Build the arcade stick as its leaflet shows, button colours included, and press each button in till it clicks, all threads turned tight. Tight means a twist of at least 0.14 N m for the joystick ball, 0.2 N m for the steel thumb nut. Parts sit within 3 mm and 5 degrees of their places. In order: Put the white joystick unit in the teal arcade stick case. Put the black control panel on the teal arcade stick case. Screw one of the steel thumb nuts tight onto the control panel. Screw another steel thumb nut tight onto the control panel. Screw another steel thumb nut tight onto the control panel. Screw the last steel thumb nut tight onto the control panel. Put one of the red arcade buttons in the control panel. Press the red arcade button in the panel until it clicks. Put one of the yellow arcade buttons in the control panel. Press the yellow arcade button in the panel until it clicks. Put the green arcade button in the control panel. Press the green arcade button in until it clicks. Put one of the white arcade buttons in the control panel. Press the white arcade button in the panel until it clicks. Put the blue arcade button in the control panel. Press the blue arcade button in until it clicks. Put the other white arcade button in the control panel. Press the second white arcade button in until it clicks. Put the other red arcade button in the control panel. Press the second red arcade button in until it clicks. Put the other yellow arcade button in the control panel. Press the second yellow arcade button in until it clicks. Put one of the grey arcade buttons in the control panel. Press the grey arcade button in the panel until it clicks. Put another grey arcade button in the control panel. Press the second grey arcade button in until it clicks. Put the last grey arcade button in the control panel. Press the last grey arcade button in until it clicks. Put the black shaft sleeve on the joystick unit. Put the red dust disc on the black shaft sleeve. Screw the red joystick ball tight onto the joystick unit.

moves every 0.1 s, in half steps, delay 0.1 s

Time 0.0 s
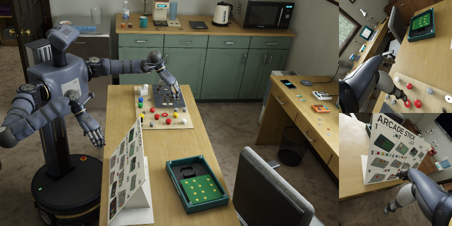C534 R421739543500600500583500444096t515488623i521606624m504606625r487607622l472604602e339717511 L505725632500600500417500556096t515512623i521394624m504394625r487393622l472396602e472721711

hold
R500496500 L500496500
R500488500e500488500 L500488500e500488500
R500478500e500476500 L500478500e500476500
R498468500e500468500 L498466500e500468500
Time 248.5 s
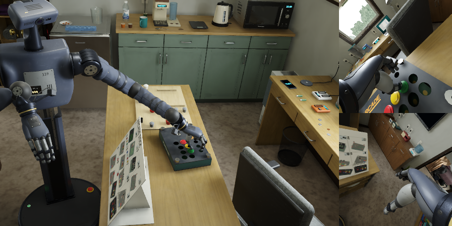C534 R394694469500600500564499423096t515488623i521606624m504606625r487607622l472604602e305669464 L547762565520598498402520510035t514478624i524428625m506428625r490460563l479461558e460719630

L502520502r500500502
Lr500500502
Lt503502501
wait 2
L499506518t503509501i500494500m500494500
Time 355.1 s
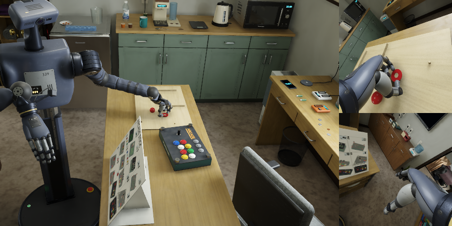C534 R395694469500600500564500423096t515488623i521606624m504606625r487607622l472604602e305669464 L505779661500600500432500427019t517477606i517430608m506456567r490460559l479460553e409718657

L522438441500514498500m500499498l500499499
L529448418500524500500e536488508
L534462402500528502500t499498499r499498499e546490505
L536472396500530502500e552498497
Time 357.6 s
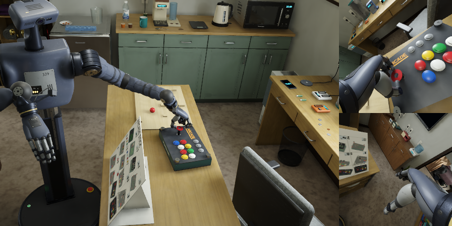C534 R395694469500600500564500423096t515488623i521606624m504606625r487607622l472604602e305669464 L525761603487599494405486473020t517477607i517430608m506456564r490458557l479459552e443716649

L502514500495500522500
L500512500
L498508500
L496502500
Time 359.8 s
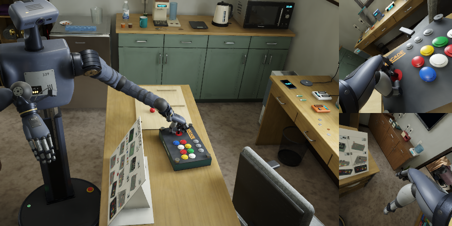C534 R395694469500600500564500423096t515488623i521606624m504606625r487607622l472604602e305669464 L525770603503600498404502472020t517477607i517430608m506456564r490458557l479459552e437720649

Lt500502500i500498500
Lt500503500i500497500
Lt500505500i500495500
Li499496500m500501505r500501504l500500503
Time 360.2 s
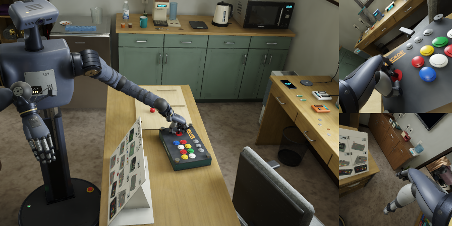C534 R395694469500600500564500423096t515488623i521606624m504606625r487607622l472604602e305669464 L525770603503600498404502472022t517479607i517429608m506456564r490458557l479459552e437720649

Lt499501500m500500506l500501503
Lm500500506
Lm500500506r500500502l501502503
Lr500500502l501502503
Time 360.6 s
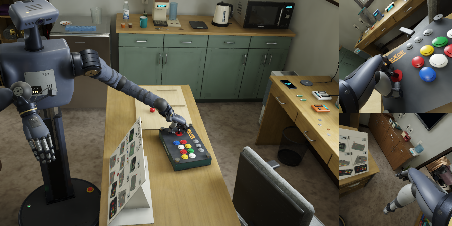C534 R395694469500600500564500423096t515488623i521606624m504606625r487607622l472604602e305669464 L525770603503600498404502472026t516482607i516425608m506456569r490459561l478460555e437720649

Lr500500502
Lr500500502l500500502
Lr500500502
L500490500t500507506i499492507r500500502
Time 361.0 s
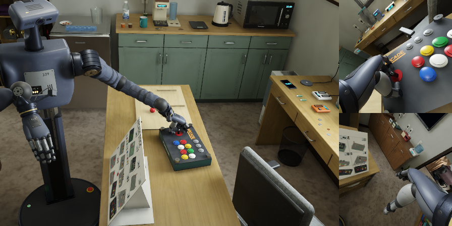C534 R395694469500600500564500423096t515488623i521606624m504606625r487607622l472604602e305669464 L525770603503600498404502472026t516481607i516425608m506456574r490459564l479462558e437720649

L500472500502500502500t499509509l500499501
L500454500i499492507r500501501
L500442500502500502500i500497503r500501501
L500446500502500504500m500500501
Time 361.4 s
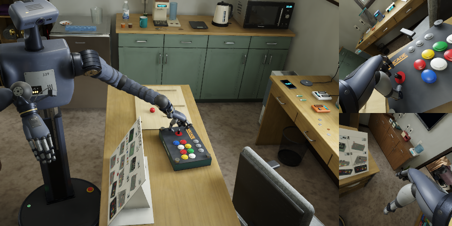C534 R395694469500600500564500423096t515488623i521606624m504606625r487607622l472604602e305669464 L525763603502600499404502472039t515490615i515416616m506456574r490460565l478461559e439718650

L500456500
L500472500502500502500
hold
hold
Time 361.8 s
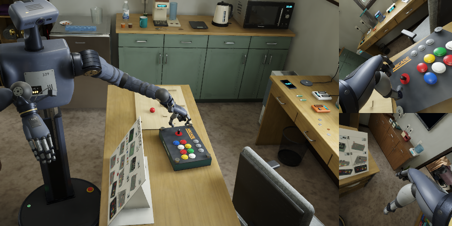C534 R395694469500600500564500423096t515488623i521606624m504606625r487607622l472604602e305669464 L525755603500600500404500472039t515490616i515415617m506456575r490460566l478461560e441716650

hold
Lt500501500i500499501
Lt501505504i501494505m499499511
Lt501512507i504486508m498491531
Lt497517507i505485507m499463547
Lt500515504i506489504m500441539
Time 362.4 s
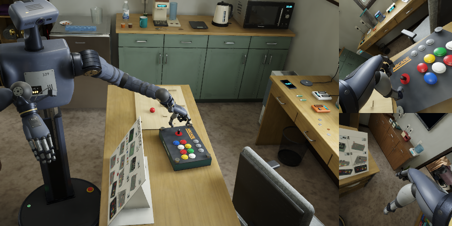C534 R395694469500600500564500423096t515488623i521606624m504606625r487607622l472604602e305669464 L525755603500600500404500472048t516496619i516408622m506456587r490460566l478461560e442716650

Lt503510501i505496501m502453520
Lt502505499i504496499m502469503
Lm501488499
Lt498501500
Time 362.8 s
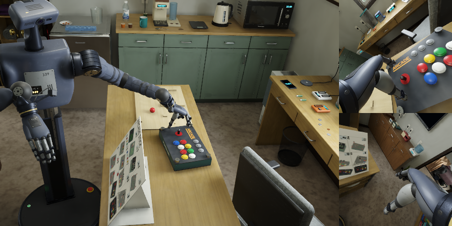C534 R395694469500600500564500423096t515488623i521606624m504606625r487607622l472604602e305669464 L525755603500600500404500472096t517511623i523398625m506401626r490460566l478461560e442716650

hold
hold
hold
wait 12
L489494519500498500500t500487501i500508500m500509500e485492515
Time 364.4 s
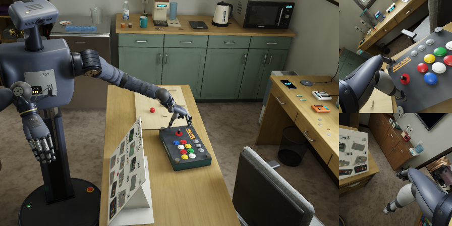C534 R395694469500600500564500423096t515488623i521606624m504606625r487607622l472604602e305669464 L525755603500600500404500472096t515512623i524396625m506394625r490460566l478461560e441716650

L475490543500496500500t500483501i500511500m500512500
L460496566500484500500t500485501i500511500m500512500
L449506579500470500500t500488500i500511500m500512500
L444514589500466500500i500512500m500512500e425506519
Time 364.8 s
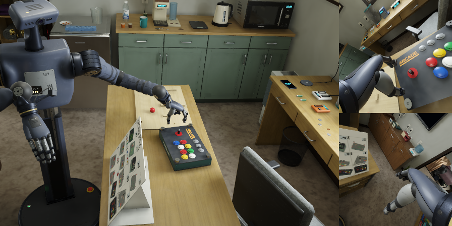C534 R395694469500600500564500423096t515488623i521606624m504606625r487607622l472604602e305669464 L519754613500600500407500464074t515496624i524408625m506406625r490460566l478461560e435715654

L444518593500468500500t500493500i500512500m500512500e421500521
L444518595500470500500t500495500i500504500m500505500e419498517
L442518595500470500500t500496500i500503500m500505500e416512499
L442518597500470500500t500498500m500501500e417522485
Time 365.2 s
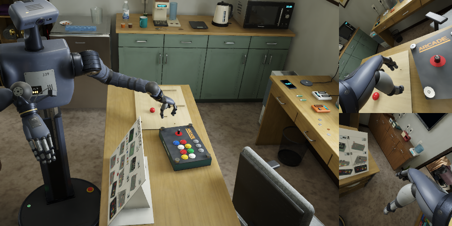C534 R395694469500600500564500423096t515488623i521606624m504606625r487607622l472604602e305669464 L507758633501600500418500443055t515488624i524419625m506418625r490460566l478461560e418716658

L442520595500470502500t500494500i500505500m500504500r500499498l501500498
L442520595502470502500t500499500i500501500m500501500r500499500l501500500
L442520595502470500500t500494500i500503500m500503500r500500499l501500499
L446520589500470500500t500502500i500498500m500499500r500500501l500500501
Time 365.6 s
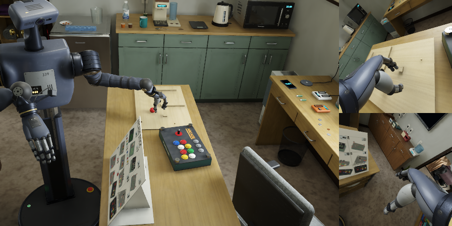C534 R395694469500600500564500423096t515488623i521606624m504606625r487607622l472604602e305669464 L495762653500600500432500427048t515484624i524422625m506421625r490459565l479461559e401718656

L453520577500470500500m500499500
L464522558502480500500t500503500i500498500m500499500r500500501e472496496
L476524539
L489516519
